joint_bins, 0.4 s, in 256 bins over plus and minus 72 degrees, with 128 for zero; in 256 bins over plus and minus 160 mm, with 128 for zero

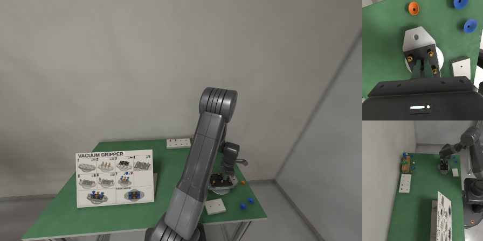R joints 36 44 97 0 39 63, 385 -320 922, 0 0 -100, -99 16 0, 7. Torso joints 533. Base. Camera -78 -9 1601, 87 -7 -49, -8 -100 0

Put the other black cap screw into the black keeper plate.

128 129 128 128 127 128 0 128 128 128 128
